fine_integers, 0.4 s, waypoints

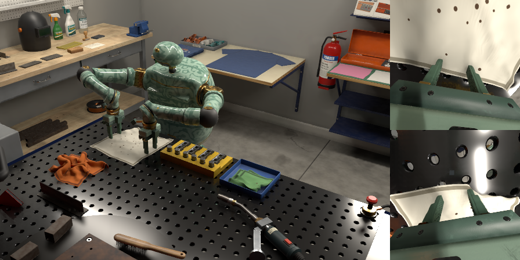R 467 -138 18, 0 0 -100, -100 0 0, 54. L 474 106 14, 0 0 -100, -100 1 0, 54. Base. Camera 1786 1235 1026, -74 -49 -47, -56 83 1
46656,-13787,1791,22185,-22236,-6,5354,47414,10618,1354,-22135,22250,-43,5369,0,0,0

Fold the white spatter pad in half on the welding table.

46688,-13747,1410,22182,-22232,-9,3955,47393,10619,1105,-22146,22259,-52,5372,-10,-26,3
